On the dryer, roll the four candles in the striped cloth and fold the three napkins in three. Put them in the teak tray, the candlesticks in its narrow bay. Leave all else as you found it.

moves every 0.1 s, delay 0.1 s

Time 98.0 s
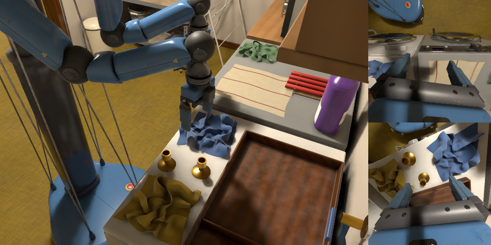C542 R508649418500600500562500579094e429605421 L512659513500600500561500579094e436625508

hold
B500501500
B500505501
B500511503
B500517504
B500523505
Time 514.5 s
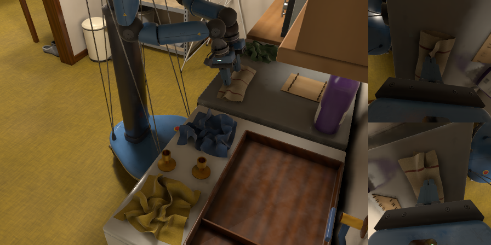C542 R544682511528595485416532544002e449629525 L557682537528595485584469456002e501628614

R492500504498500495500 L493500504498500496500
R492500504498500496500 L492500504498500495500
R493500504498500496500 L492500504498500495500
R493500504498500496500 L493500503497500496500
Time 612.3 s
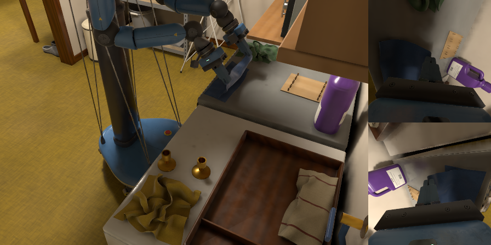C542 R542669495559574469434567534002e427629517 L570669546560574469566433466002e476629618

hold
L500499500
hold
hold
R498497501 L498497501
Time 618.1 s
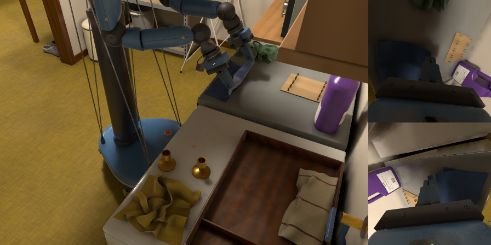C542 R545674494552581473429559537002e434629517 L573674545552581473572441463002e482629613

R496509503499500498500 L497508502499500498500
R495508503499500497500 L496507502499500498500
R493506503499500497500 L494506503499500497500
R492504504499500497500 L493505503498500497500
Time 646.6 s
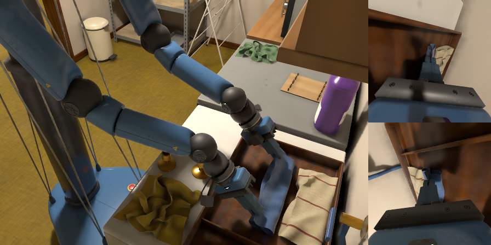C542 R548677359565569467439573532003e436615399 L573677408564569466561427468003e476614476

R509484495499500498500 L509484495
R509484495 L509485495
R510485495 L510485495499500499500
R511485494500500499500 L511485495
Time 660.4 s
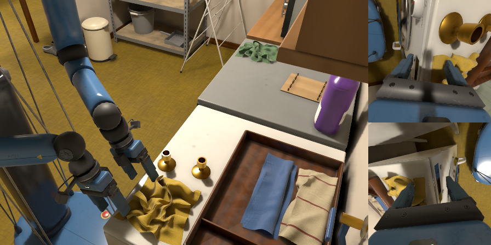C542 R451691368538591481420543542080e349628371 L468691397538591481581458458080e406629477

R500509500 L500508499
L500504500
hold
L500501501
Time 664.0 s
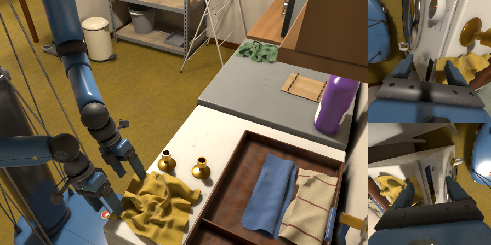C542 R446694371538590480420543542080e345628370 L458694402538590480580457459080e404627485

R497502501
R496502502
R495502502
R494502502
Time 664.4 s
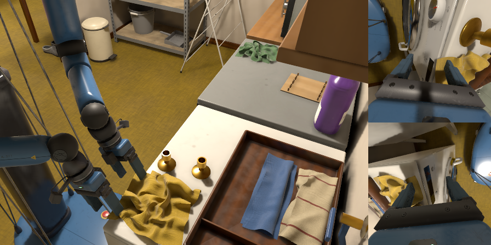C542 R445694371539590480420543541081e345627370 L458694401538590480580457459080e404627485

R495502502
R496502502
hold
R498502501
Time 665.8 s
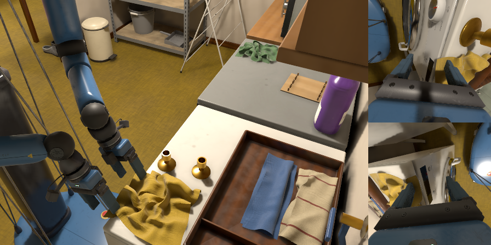C542 R442694373539590480420544541081e342627369 L458694402538590480580457459080e404627485

hold
R498504500
hold
R499504500
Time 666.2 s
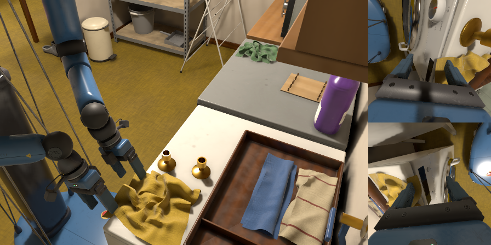C542 R441695373539590480420544541081e341627368 L458694402538590480580457459080e404627485

hold
hold
R499497499500500501500 L500496500500500499500
R499491499500500499500 L500491500499500498500
R500486499500500498500 L499488500499500497500
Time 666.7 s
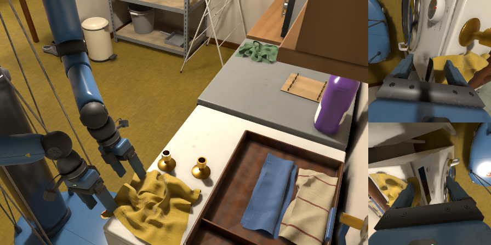C542 R441694373539590480420544541080e341627368 L458693402539590480580456459080e404627485

R499486499499500498500 L498488500499500497500
R499491499
L500498500
hold
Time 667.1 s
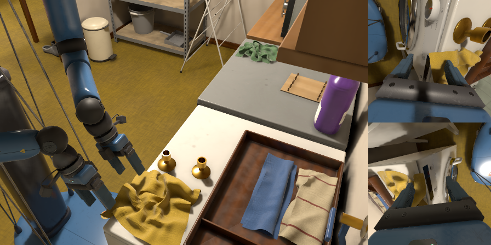C542 R440689372542588479422547541080e339626368 L458689402542588479578453459080e403627487

hold
hold
hold
R500500500
hold
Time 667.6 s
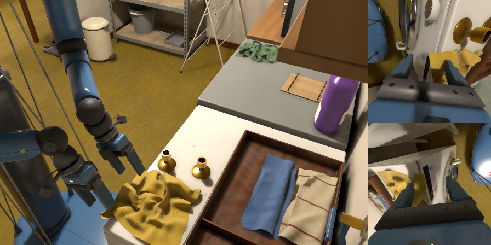C542 R441689372541589479421547541080e339626368 L458689402542588479578453459080e403627487

hold
R501501499498500497492 L501500499498500497492
R502502498497500494500 L501501499497500494500
R503502497496500490500 L501502500496500491500
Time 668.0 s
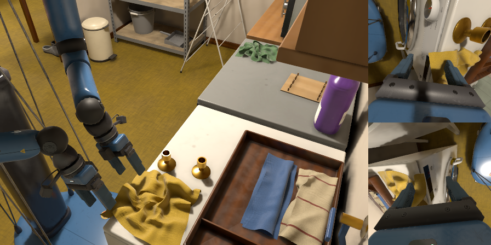C542 R441689372543587478422548540080e338626367 L458689401543587478578451460080e403627488

R504501496494500488500 L501502500494500488500
R503501495493500488492 L501501499493500488500
R504501496494500489492 L501501498494501489492
R503501497496500492492 L501501499496501492500
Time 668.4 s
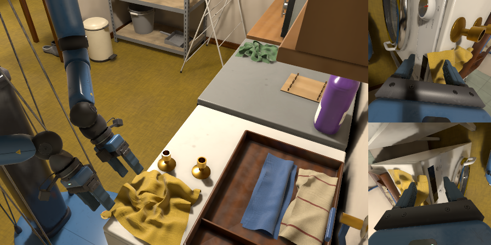C542 R442690370556577471431563536068e335625365 L459690401557577471569437465072e404626492

R502501498498500495492 L501501499497500495492
R501501499499500497492
R500500500500500499492 L500500500500500499492
R500499500500500500492
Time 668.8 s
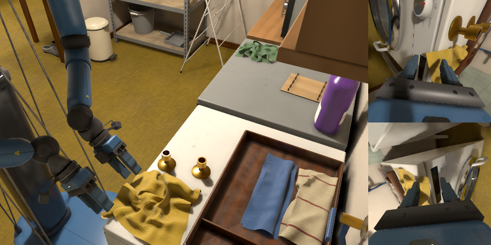C542 R443691369563571468437571533052e335624363 L459690400563571468563429467056e405625494

R500499500500500500492 L500500500500500500492
R500500500500500500493
hold
L501500500500500500520
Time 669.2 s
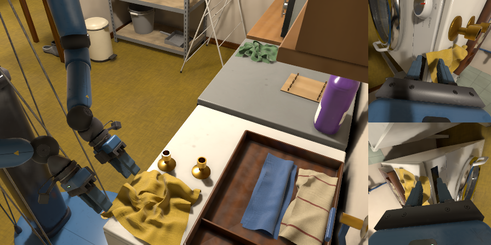C542 R443691369563571468437571533037e334624363 L459690401563571468563429467040e405625494

R501500500499500499500 L502501499
R502500500499500498500 L504502497499500498500
R503500500499500498500 L505502495499500497500
R504500499499500498500 L507502495499500498500
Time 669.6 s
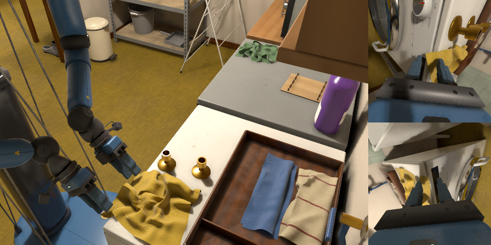C542 R444691369564570467438572532037e335624363 L460691400564570467562428468045e405625493

R505500499499500498500 L508503496499500499500
R505501498 L508503496499500499500
R505500497499500499500 L508503496
R506500496499500499500 L509500496499500499500
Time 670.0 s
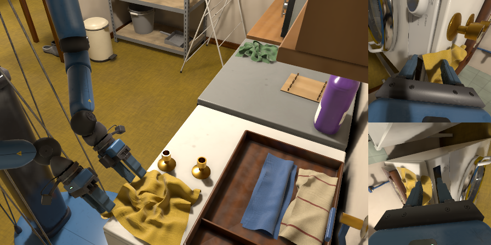C542 R446691369566568466440574531037e336625364 L463692398565568466560426469060e405626491

R507499496499500498500 L509498495499500498500
R506498497 L507496496
R504498498500500499500 L503494498500500499500
R502498499500500499500 L500492500499500498500
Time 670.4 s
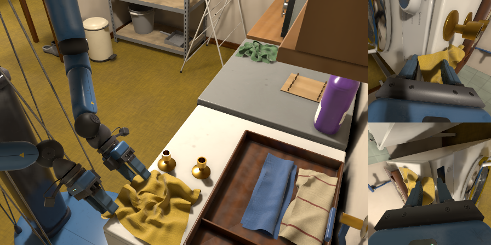C542 R448691367567566465442575530037e337625365 L467692396567566466559425469060e405627488

R500497500499500499500 L499492501
R500497500499500499500 L499492501
R500498500 L500494500
R500499500 L500497500
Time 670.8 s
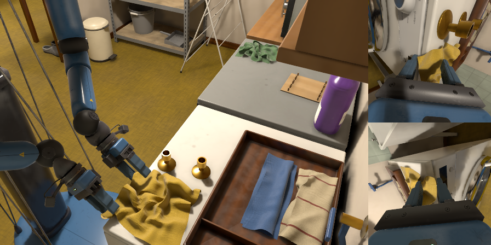C542 R449690367568564465443577530037e337625365 L467688396568565465557424470060e404626489

hold
hold
R500499500500500500493 L499500501500500500493
L498500501
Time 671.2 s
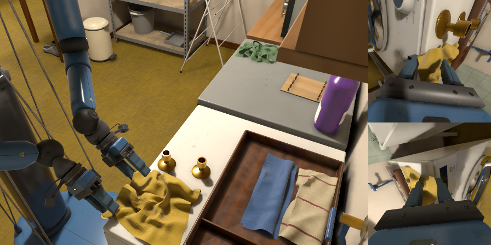C542 R449689367568564465443577530037e337625365 L467688396568565465557424470060e404626490

R500499500 L497500502
R500499500 L496501502
R500499500500500500493 L496501502
R500499500 L496501501500500500493
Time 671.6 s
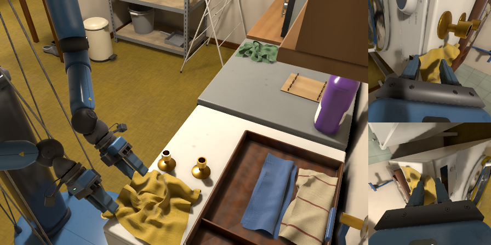C542 R449689367568564465443577530030e337625365 L466688397568565465557424470053e405626491

R500499500500500500493 L497501501
L498501501500500500493
R500499500500500500493
L500500500500500500493
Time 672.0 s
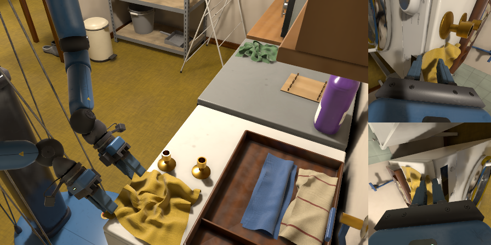C542 R449689367568564465443577530012e337625365 L464688397568564465557424470039e405626491

R500500500500500500496
L500500500500500500493
R500500500500500500497
L500500500500500500493
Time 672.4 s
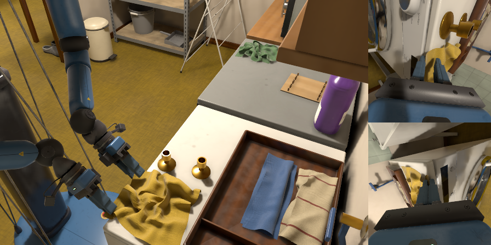C542 R449689367568564465443577530002e337625365 L464688397568564465557424470025e405626491

hold
L500499500500500500493
hold
R500500500500500500504 L500500500500500500496
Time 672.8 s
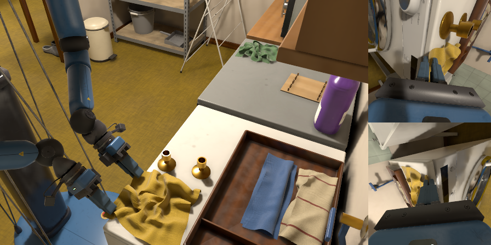C542 R449689367568564465443577530002e337625365 L465688397568564465557424470011e405626491

hold
L500500500500500500497
hold
hold
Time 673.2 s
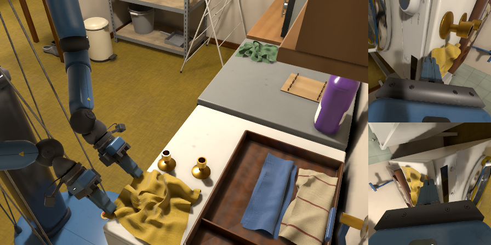C542 R449689367568564465443577530002e337625365 L465688397568564465557423470002e405626491

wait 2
R500494499 L500495500500500500504
R500488498 L501488499500500501500
R501482496501500501500 L502482497501500502500
R502477493501500502500 L504477496
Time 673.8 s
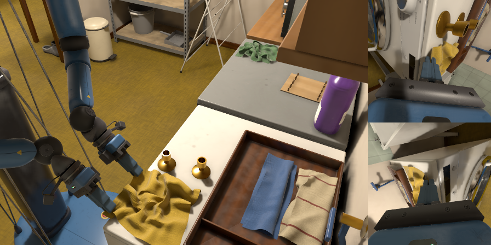C542 R449685366568565465443576530002e336625365 L465685397567565465558424470002e405626492

R503474491501500502500 L505474496501500501500
R503474491501500502500 L506473496501500502500
R504474491 L507473495
R505474490500500501500 L507474495501500501500
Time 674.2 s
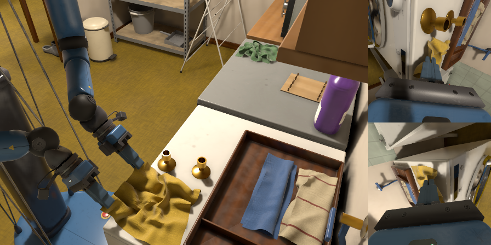C542 R450674363566567467440574531002e334625367 L467674395565568466560426469002e404626491

R505473489500500501500 L508474495
R505474489 L509474495
R505474488500501501500 L509474494500500501500
R506474488501500501500 L509474494
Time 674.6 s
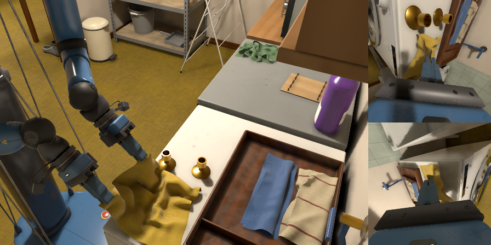C542 R452663358565568467439573531002e334625370 L470662393565568466561427468002e404627488

R507475488501500501500 L509475495501499501500
R506475488 L509475495
R506475488500500501500 L510474495501500501500
R506474488500500501500 L510474495
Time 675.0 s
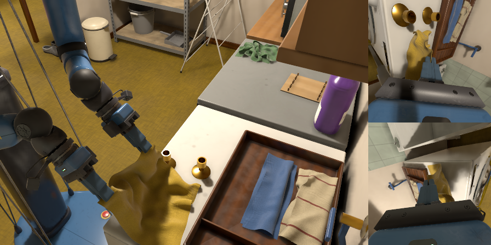C542 R455651353564570467438572532002e338626373 L475651391564570467562428468002e405628482

R506474489 L510475495500500501500
R506474489 L509475494
R506474489500500501500 L509474495
R506475489 L509474495
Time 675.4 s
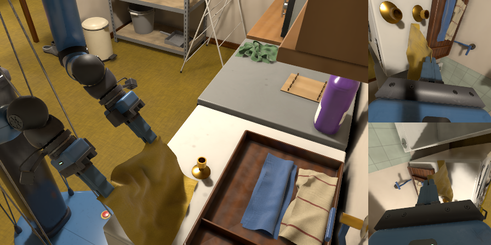C542 R458640348563570468438571532002e345628374 L479640388563571467563429467002e408629474

R507474489 L509474495
R507475489 L509474495
R506475489 L510474495
R506474489 L510475495
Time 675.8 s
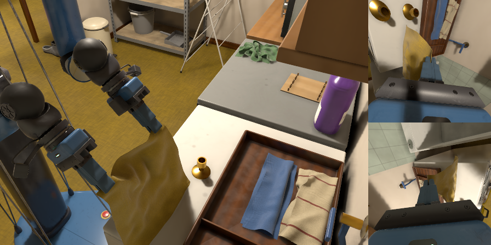C542 R461629343563571468437571532002e355629374 L483628386563571467563429467002e412629466

R506474488 L509475495
R506475489 L509474495
R507474489 L510474495
R507475489 L510475495
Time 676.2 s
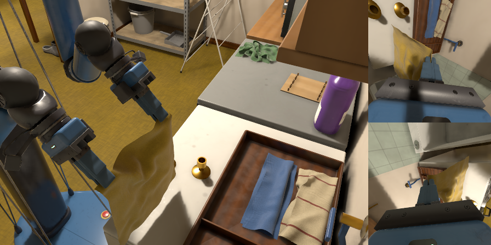C542 R463618338563571468437571532002e366629372 L487617384563571467563429467002e418628456

R506477490 L509477496
R505480492 L508480497
R504485494 L505485498
R502491496 L503491498
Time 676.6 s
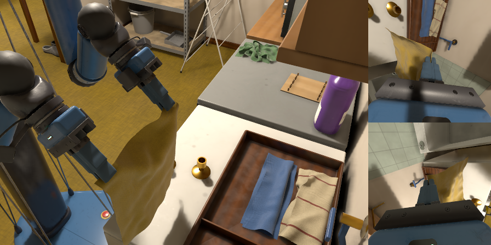C542 R466608334563571468437571532002e378627368 L491608382563571467563429467002e424626447

R500495499 L501495499
R500498500
hold
hold
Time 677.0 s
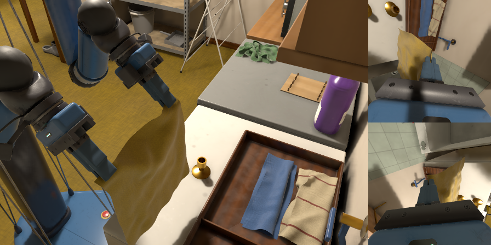C542 R466606333563571468437571532002e381627367 L491606382563571467563429467002e426625445

hold
hold
L500500500
hold
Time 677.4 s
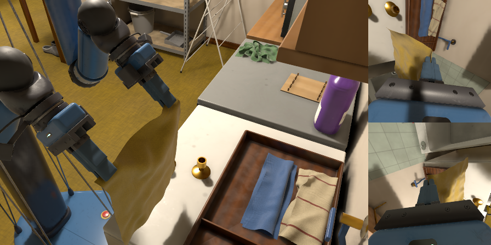C542 R466606333563571468437571532002e381627367 L491606382563571467563429467002e426625445

hold
hold
hold
hold
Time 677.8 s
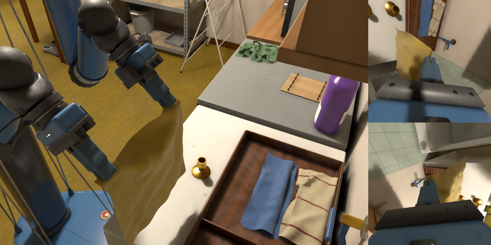C542 R466606333563571468437571532002e381627367 L491606382563571467563429467002e426625445

hold
hold
hold
hold
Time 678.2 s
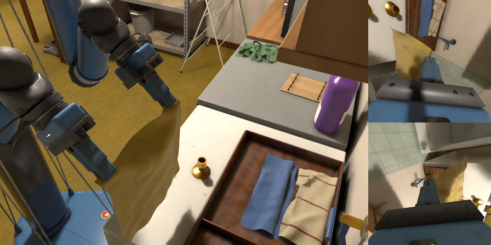C542 R466607333563571468437571532002e381627367 L491606382563571467563429467002e426625445

hold
hold
hold
hold
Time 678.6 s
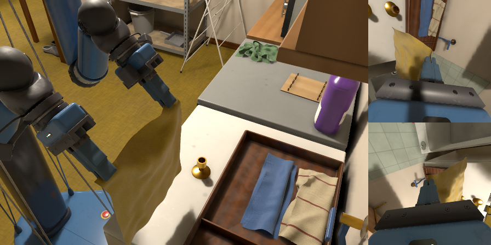C542 R466606333563571468437571532002e381627367 L491606382563571467563429467002e426625445

hold
hold
hold
hold
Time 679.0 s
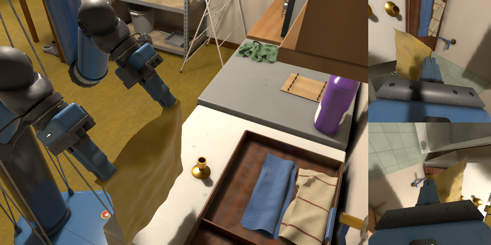C542 R466606333563571468437571532002e381627367 L491606382563571467563429467002e426625445

hold
hold
hold
hold
R501500503 L501500503
